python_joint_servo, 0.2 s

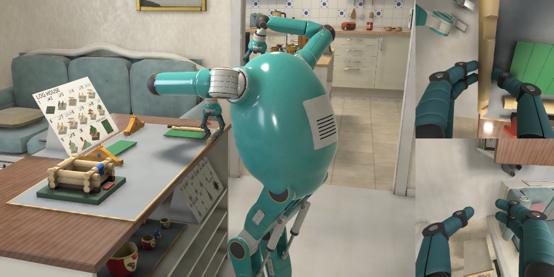R joints 69 113 -26 122 104 -90 8, 402 -394 286, 28 -11 -95, 83 52 19, 34, tips 0 -26 145, 12 25 147, -12 25 147. L joints 100 30 -81 106 -95 81 124, 361 -44 28, -6 -3 -100, 89 44 -7, 18, tips 0 18 145, 12 -17 147, -12 -17 147. Torso joints 434. Base. Camera -1025 1526 669, 64 -71 -30, -74 -67 -1
right.servo_j([1.209, 1.968, -0.461, 2.136, 1.822, -1.564, 0.148])
right.gripper.move(0.034)
right.move_thumb(0.000, -0.026, 0.145)
right.move_index(0.012, 0.025, 0.147)
right.move_middle(-0.012, 0.025, 0.147)
left.servo_j([1.742, 0.521, -1.414, 1.853, -1.660, 1.411, 2.160])
left.gripper.move(0.018)
left.move_thumb(0.000, 0.018, 0.145)
left.move_index(0.012, -0.017, 0.147)
left.move_middle(-0.012, -0.017, 0.147)
torso.move(0.434)
base.move(0.000, 0.000, 0.000)

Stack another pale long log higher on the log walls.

right.move_thumb(0.000, -0.026, 0.146)
left.servo_j([1.749, 0.527, -1.406, 1.854, -1.649, 1.418, 2.154])
left.gripper.move(0.003)
left.move_thumb(0.000, 0.007, 0.141)
left.move_index(0.012, -0.008, 0.143)
left.move_middle(-0.012, -0.009, 0.144)
